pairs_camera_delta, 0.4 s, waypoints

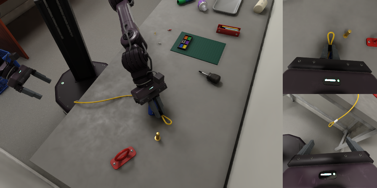R -428 -26 831, 79 46 41, 6 60 -80, 110. L 65 66 672, 41 84 36, -79 52 -32, 12. Camera 1419, -5 -57 -82

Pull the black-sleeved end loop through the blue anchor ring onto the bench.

R: position x=-1 y=+0 z=+0 rotation rx=+0.0 ry=+0.0 rz=+0.0 | L: position x=+38 y=-4 z=-11 rotation rx=+0.8 ry=-0.4 rz=+0.3 grip=-11
